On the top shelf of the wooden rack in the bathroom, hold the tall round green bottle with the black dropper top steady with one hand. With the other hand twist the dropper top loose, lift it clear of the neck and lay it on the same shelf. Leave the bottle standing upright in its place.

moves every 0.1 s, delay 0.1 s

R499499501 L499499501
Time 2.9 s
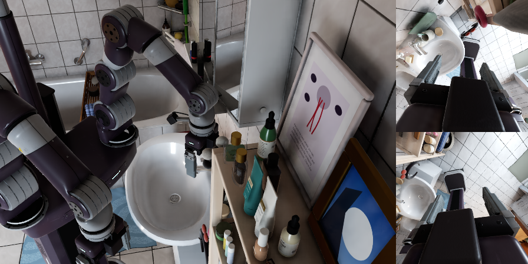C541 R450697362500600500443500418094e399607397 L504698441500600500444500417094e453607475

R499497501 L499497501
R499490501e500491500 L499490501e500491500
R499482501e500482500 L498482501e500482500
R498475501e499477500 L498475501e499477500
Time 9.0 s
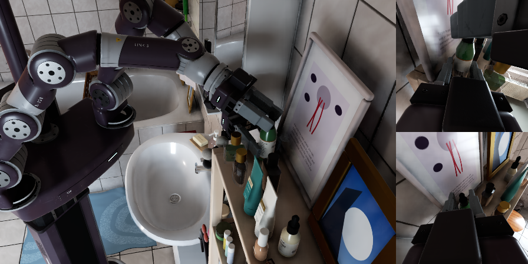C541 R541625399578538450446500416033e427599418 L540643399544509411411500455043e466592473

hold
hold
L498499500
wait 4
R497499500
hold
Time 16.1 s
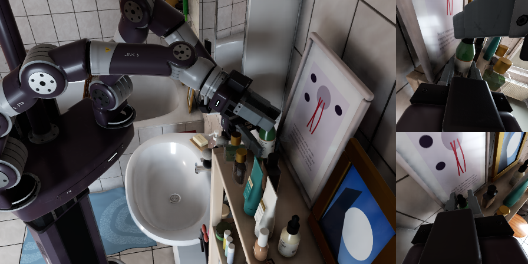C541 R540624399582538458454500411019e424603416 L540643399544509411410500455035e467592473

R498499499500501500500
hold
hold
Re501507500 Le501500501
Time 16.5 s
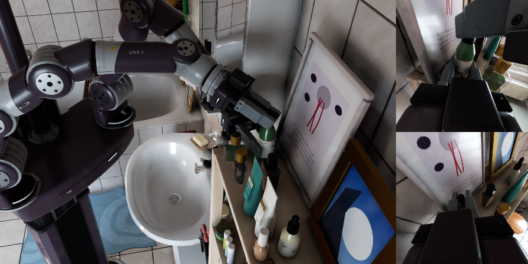C541 R540624399580538454450500413018e425604417 L540643399544509411410500455035e467592473

hold
R499500501500488500500
R499501503500473501500
R498501503500469501500
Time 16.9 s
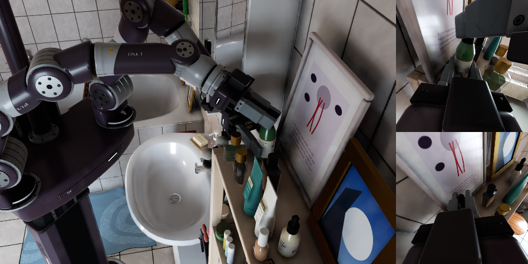C541 R541624400583538459456500410018e423605415 L540643399544509411410500456035e467592473

R497501501500477500500
R498502501500485500500
R499502500500489500500
R499502499500490501500
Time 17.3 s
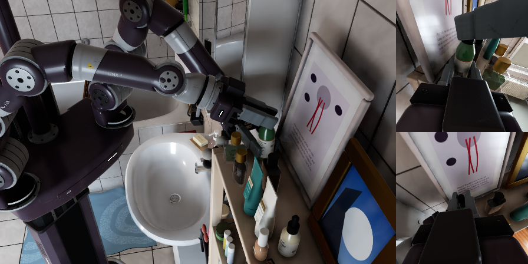C541 R540624401592537491490500400018e418596409 L539643399544510411410501455035e466592473

R499501499500490500500
R498501500500489500500
R498501500500488500500
R498501500500483500500
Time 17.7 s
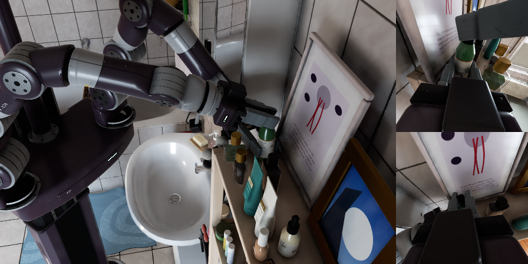C541 R541624401592538506506500400018e418597406 L539643399544510411410501455035e466592473

R498501502500471500500
R498500502500464500500
R498500501500470499500
R498500499500483499512e518505484 Le502501499
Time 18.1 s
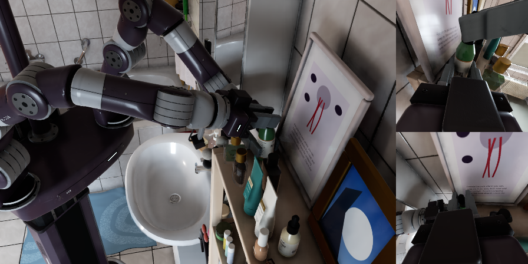C541 R540624402583538540543500410018e425605397 L539643399544511411411501455035e466592473

R498500500500493499500
hold
R497498501
R498498500500508500500
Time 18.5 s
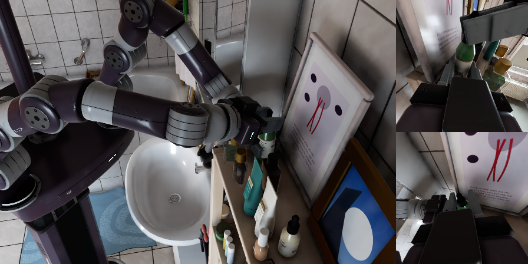C541 R540624402576538553557500418030e430607393 L540643399545509411411500455035e466592473

R501500499500525500500
R500500498500535500500
R497499498500531500500
R498499498499524500500
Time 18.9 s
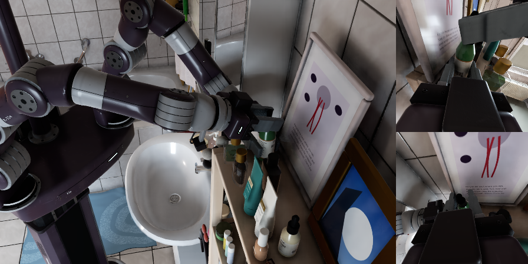C541 R541624401588537529531500405030e422600401 L540643399545509411411500455035e466592473

R499501496499521501500
R499499497500517500500
R499498499500511499500
hold
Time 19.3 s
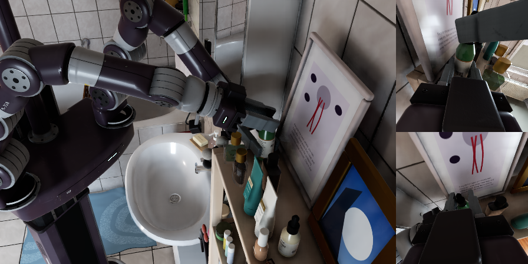C541 R540624400593538501501500400030e418595407 L539643399545509411411500455035e467592473

hold
Re500506500 Le501500501
R498499500
R498498500500501500500e499508501 Le501500501
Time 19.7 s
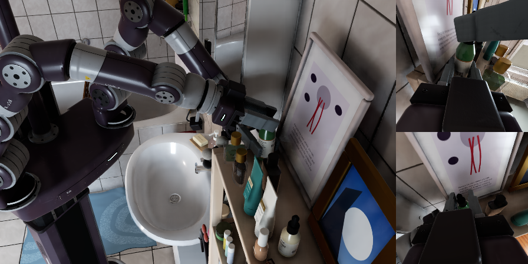C541 R541624400593537497497500400030e418594407 L540643399544509411411500455035e467592473

R498500499500504501500e500506503
R498501499500508501500e501503505
R499499499500510500500
R500498499500511499500
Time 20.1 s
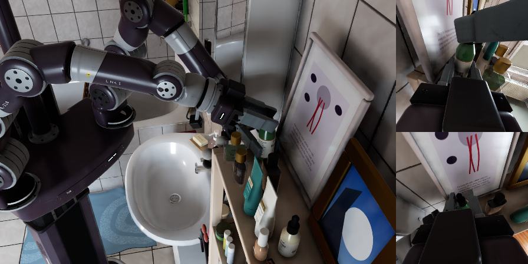C541 R540624400592538492491500400030e418597409 L540643399545509411411500455035e467592473

R499498498500512499500
R498498498500512499500
R498498498500512499500
R498499498500511500500
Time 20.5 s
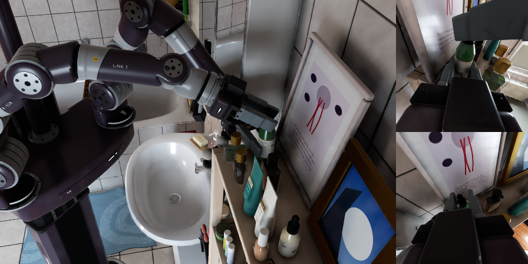C541 R541624400590538477475500403030e419601412 L540643399545509411411500455035e467592473

R498499498500513500500
R498499498500516500500
R498498499499514500479
hold
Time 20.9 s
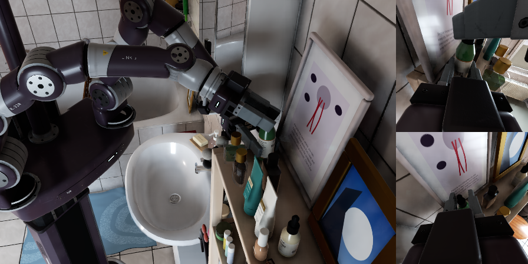C541 R540624399584538460457500410030e423604415 L540643399545509411411500455035e467592473

R498500500500502499500
R498500499
hold
Re501506500 Le501500501
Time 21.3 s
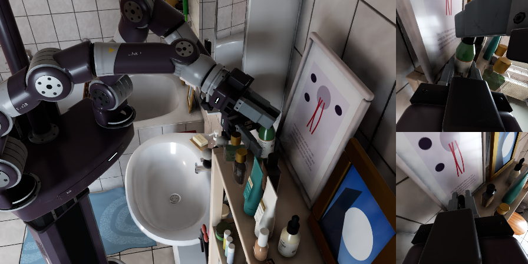C541 R540624399581537455451500413018e424606417 L539643399544509411410501456035e467592473

Re501509500
R499500500500492501500
R499501501500479501500e484493486 Le500501500
R499502503501470501500
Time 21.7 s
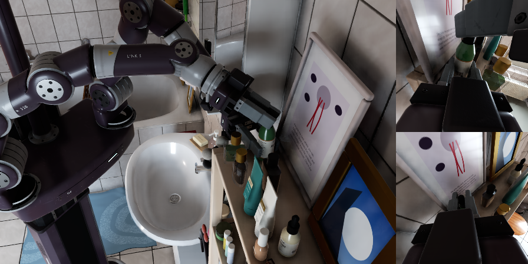C541 R541624400583538458455500411018e424607416 L539643399544509411410501456035e466592473

R498502503500474500500
R498502501500482500500
R499502500500487500500
R499502499500489500500
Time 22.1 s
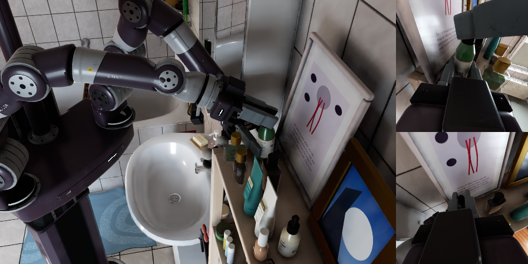C541 R540623401592538491490500400018e418599409 L539643399544510411410502455035e466592473

R498502498500489500500
R498502499500488500500
R498502499500487500500
R498502500500481501500
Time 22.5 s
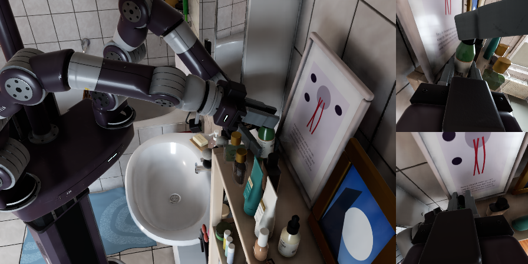C541 R541623401593537505505500400018e418601406 L539643399544510411410502456035e466592473

R498502501500469501500
R497501501500464499500e532523470
R498500499500473499500e527510476 Le505499499
R498501498500486499500e514491487 Le504501499
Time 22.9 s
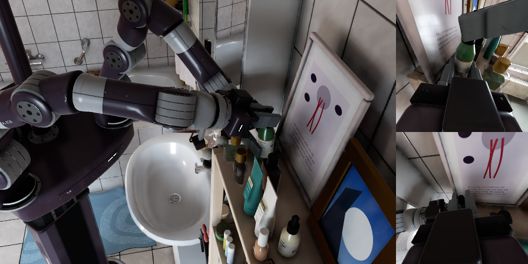C541 R540623402582538542546500411018e426609397 L539643399544511411411502455035e466592473

R497501499500495499500
hold
hold
R498501498
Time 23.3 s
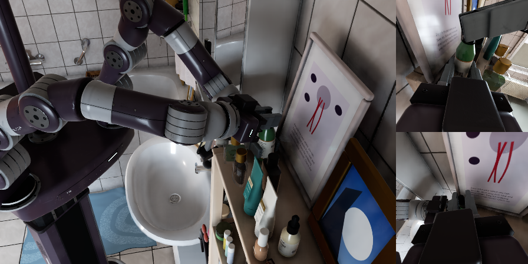C541 R540623402577537553557499418018e430607394 L539643399544510411410502456035e466592473

R498499500500500500500
hold
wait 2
R498499501500500500500
hold
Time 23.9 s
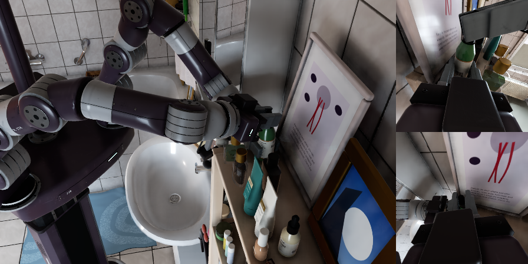C541 R540623403576537553557499418018e430607394 L539643399544509411410501455035e466592473

hold
hold
R498499501500500500500
hold
hold
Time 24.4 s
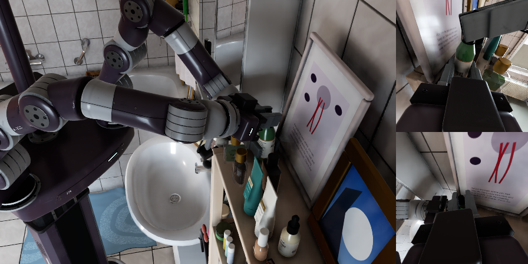C541 R540623403576538552557499418018e430606394 L539643399544509411410501455035e466592473

R498499500
hold
R498499500500500500512
hold
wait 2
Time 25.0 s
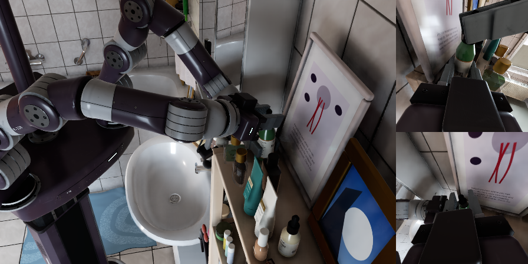C541 R540623403576538552557498418030e430606394 L539643399545509411411500455035e467592473

R500499500502510500500
R501500498502529500500
R499500497501536500500
R496499497499530500500
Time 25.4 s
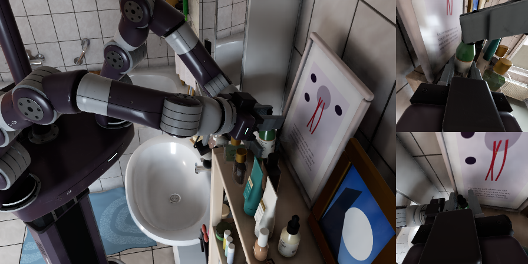C541 R541624402581537544548500412030e425602398 L540643399544509411411500455035e466592473

R498499497499523500500
R499500496500520501500
R499500496500517500500
R499498498500511499500
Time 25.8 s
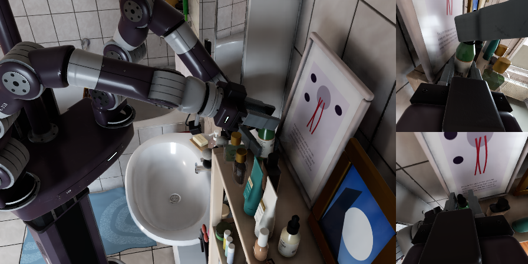C541 R540624401592538505505500400030e418596406 L539643400545509411411500455035e467592473

hold
R498499500
Re499505500 Le500500500
R498500500500501500500
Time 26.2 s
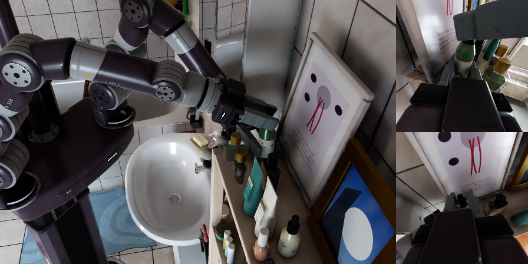C541 R541624401593537496496500400030e418593408 L540643399545509411411500455035e467592473

R497500499500506500500
R498500499500509501500
R499498499500510500500
R499498498500510499500
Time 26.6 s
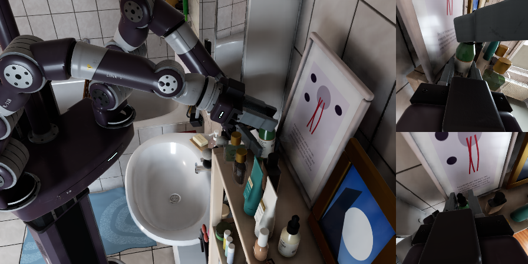C541 R540624401592538490489500401030e418595409 L540643399545509411411500455035e467592473

R499498498499511499500
R498498498499511500500
R498498498500510500500
R498499498500510499500
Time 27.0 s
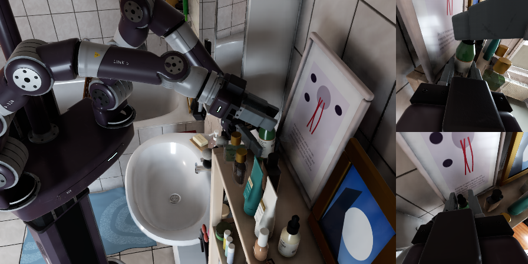C541 R540624400589538476474500403030e419598412 L540643399545509411411500455035e467592473

R498499498500511499500
R498499498500515500500
R498499499500515500479
R498499499500509500500
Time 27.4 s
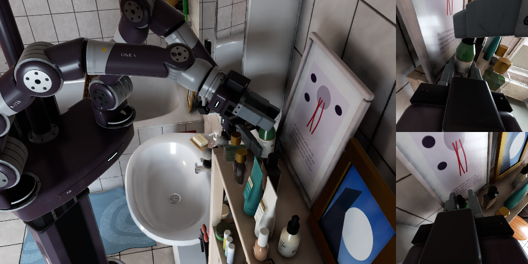C541 R540624399584538461458500409030e422602415 L540643399545509411411500455035e467592473

R498499498
hold
hold
hold
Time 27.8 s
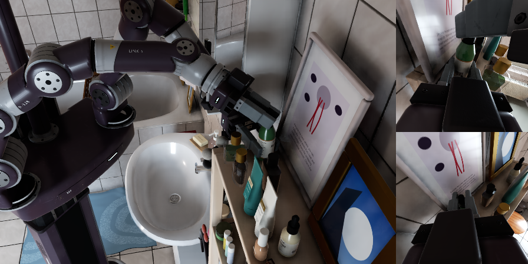C541 R540624400581538454451500413018e424603417 L540643399544509411410501456035e467592473

Re500506500 Le502501500
R498499499500496500500
R499500501500483500500
R499501503500470501500
R498500504500471500500
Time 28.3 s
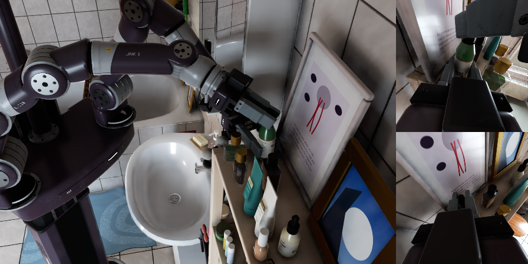C541 R541624400585538463460500408018e422603415 L540643399544509411410501456035e467592473

R498500502500481499500
R498501502500488500500
R498501501500490500500
R498501500501490500500
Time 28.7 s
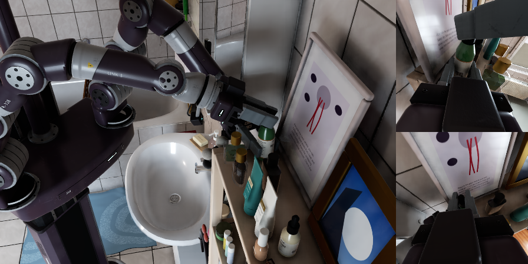C541 R540624401592538492491499400018e418595409 L539643399545510411411501455035e466592473

R498500499501490500500
R498500500500490500500
R498500500500490500500
R498500501501488500500
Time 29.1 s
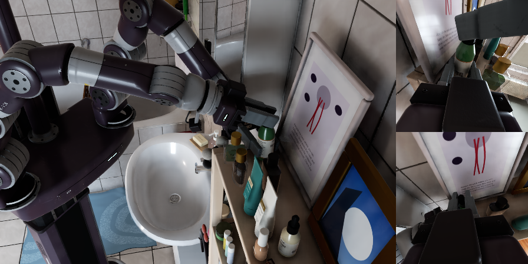C541 R540623401592538505506499400018e418596406 L539643399544510411410502455035e466591473

R499500502501477500500
R498499504501464499500
R498498503501466499500
R498498501501478499512e523509481 Le502501499
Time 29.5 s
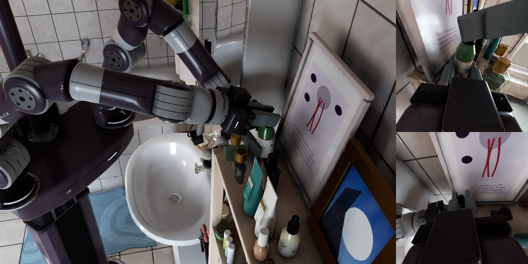C541 R540623403585539536540500408018e424603399 L539643400545511411411501455035e466591473

R498498500501490499500
hold
hold
R498499500501502499500
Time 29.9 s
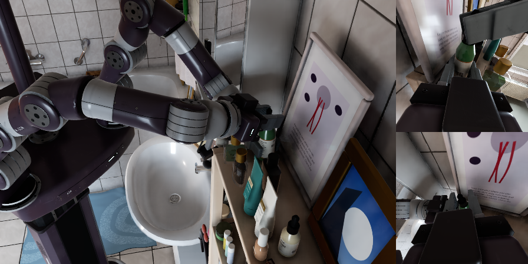C541 R540623403576538553557500418030e430606394 L540643399544509411411500455035e466592473

R500499499501517499500
R499499496500534500500
R496499496499535500500
R496499497499527500500
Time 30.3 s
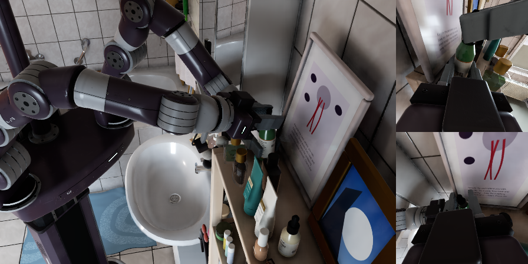C541 R541624402586537534537501407030e423600400 L540643399545509411411500455035e466592473

R499500497499522501500
R500500496499520501500
R499499497500514499500
R499498499500507498500
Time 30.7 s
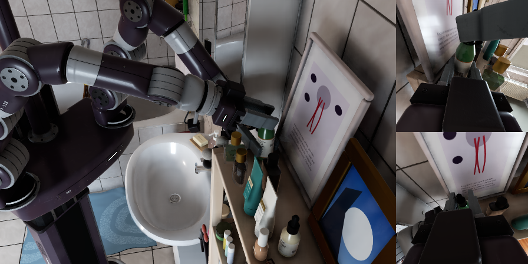C541 R540624401592539502503500400030e418594407 L539643399545509411411500455035e467592473

hold
hold
Re499507500 Le501500501
hold
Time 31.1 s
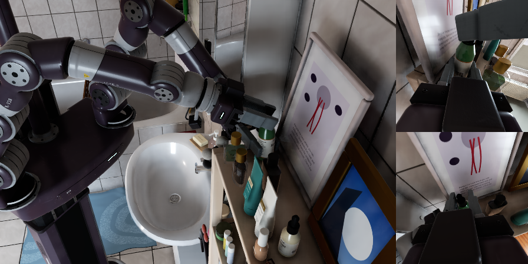C541 R540623401593537497497500400030e417593408 L540643399545509411411500455035e467592473

R497500500500503501500e499505502
R498500499500507501500
R499499499500509500500
R499498499500510499500
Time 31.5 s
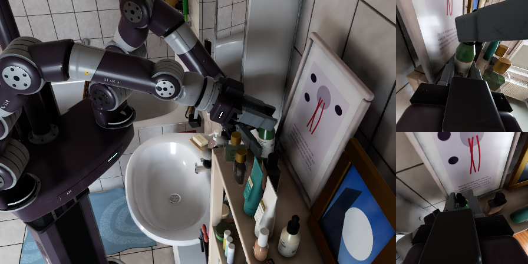C541 R540624401592538493492500400030e417595409 L540643399545509411411500455035e466592473

R499498498500511499500
R499498497500512500500
R498498497500512500500
R498499499500511500500
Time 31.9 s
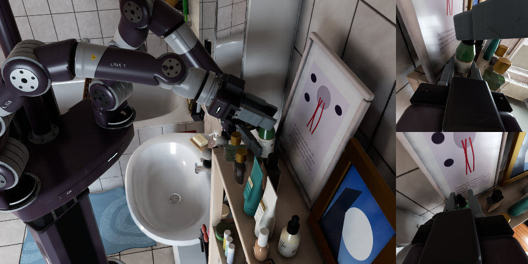C541 R540624400590538479477500403030e418599411 L540643399545509411411500455035e466592473

R498499499500511499500
R498499498500513500500
R498499498500516500479
R498499499500511500500
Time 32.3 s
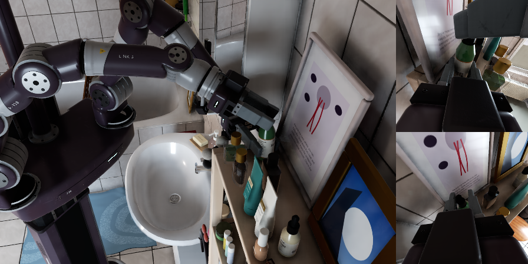C541 R540623400585538464461500408030e421602414 L540643399545509411411500455035e466592473

R498499500500505499500
hold
R498499498499500500500
Re500506499 Le501499500
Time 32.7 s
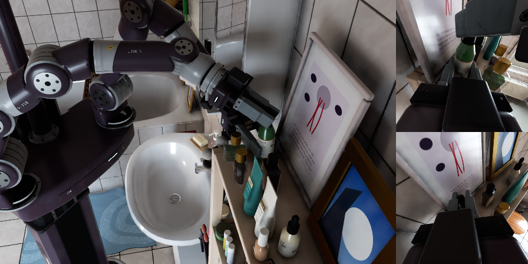C541 R540623400581537455451501413018e424604417 L539643399544509411410501456035e466592473

hold
R498499498500498500500e499508498 Le501499500
R499500499500487501500
R499501502500474501500
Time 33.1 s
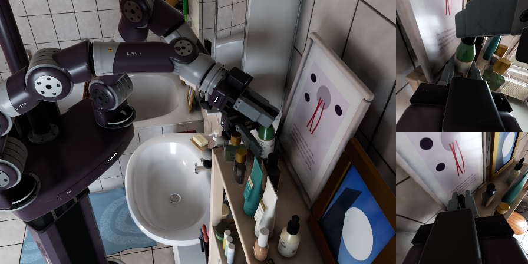C541 R540623400581538456452500412018e424606416 L539643399544509411410501456035e466592473

R498501503500470500500
R497500502500477500500
R498501501500485500500
R498501500500488500500
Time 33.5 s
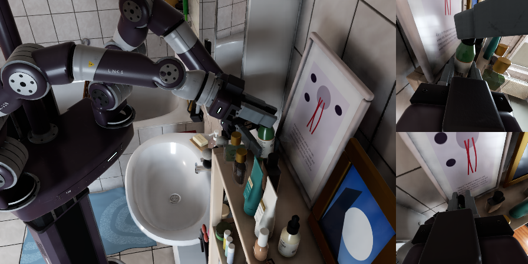C541 R540623401592538488487500401018e417599410 L539643399544510411410502456035e466592473

R498501499500489500500
R498501499500488500500
R498500499500488499500
R498500499500487499500
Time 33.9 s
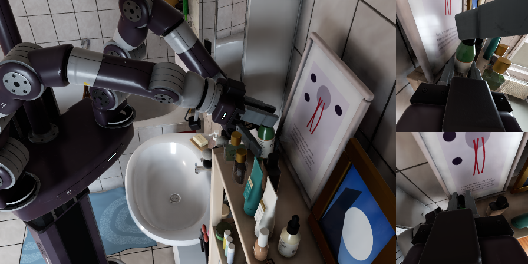C541 R540623402592538505505500400018e417598406 L539643399544510411410502456035e466592473

R498500500500477500500
R498499502500465500500
R498499501501466499500
R498498499501477499500e524504479 Le501500500
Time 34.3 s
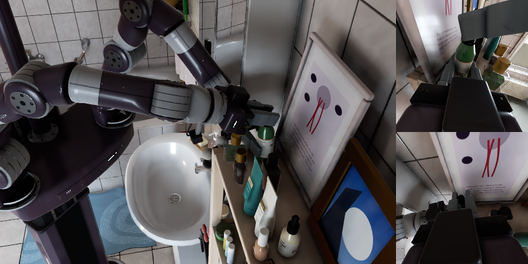C541 R540623403588538529531500405018e423606399 L539643399544510411410501455035e466592473

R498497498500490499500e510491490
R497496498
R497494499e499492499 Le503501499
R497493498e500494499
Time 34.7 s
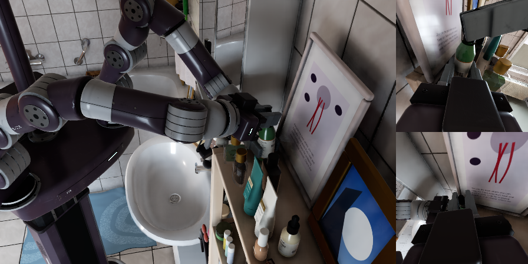C541 R540623403576537553557501418018e430606394 L540643399544509411410501456035e467591472

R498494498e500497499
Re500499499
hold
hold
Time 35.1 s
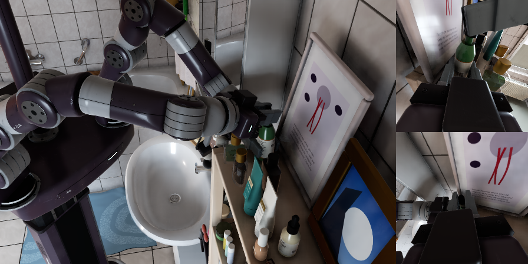C541 R540621403576537553557500418019e429604394 L540643399544509411410500455035e467591472

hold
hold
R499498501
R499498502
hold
